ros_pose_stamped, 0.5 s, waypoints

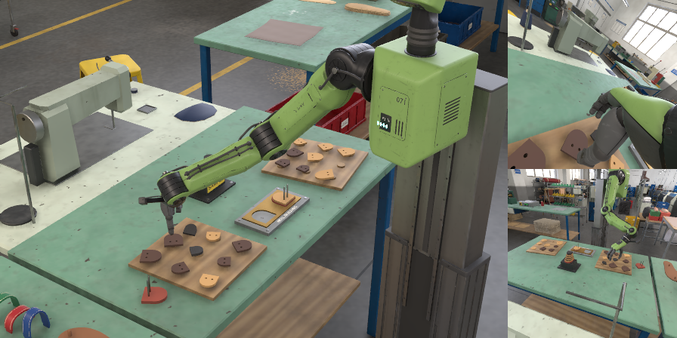R 326 -595 93, -7 -9 -99, -56 -82 11, 70, tips 14 4 124, 24 89 125, 6 89 125, -10 40 66. Base. Camera 1353 903 1283, -58 -65 -49, -74 67 -1
pose: {position: {x: 0.3264, y: -0.5947, z: 0.0926}, orientation: {x: 0.953, y: -0.296, z: -0.019, w: 0.053}}
gripper: {position: 0.0695}
thumb: {thumb_x: 0.0144, thumb_y: 0.0043, thumb_z: 0.1243}
index: {index_x: 0.0238, index_y: 0.0886, index_z: 0.1254}
middle: {middle_x: 0.0064, middle_y: 0.0890, middle_z: 0.1254}
ring: {ring_x: -0.0099, ring_y: 0.0404, ring_z: 0.0657}
base: {forward: 0.0000, left: 0.0000, turn_left: 0.000}

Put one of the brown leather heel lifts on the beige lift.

pose: {position: {x: 0.3204, y: -0.5954, z: 0.0288}, orientation: {x: 0.955, y: -0.296, z: -0.006, w: 0.016}}
thumb: {thumb_x: 0.0144, thumb_y: 0.0037, thumb_z: 0.1243}
index: {index_x: 0.0238, index_y: 0.0891, index_z: 0.1254}
middle: {middle_x: 0.0064, middle_y: 0.0886, middle_z: 0.1253}
ring: {ring_x: -0.0099, ring_y: 0.0406, ring_z: 0.0656}
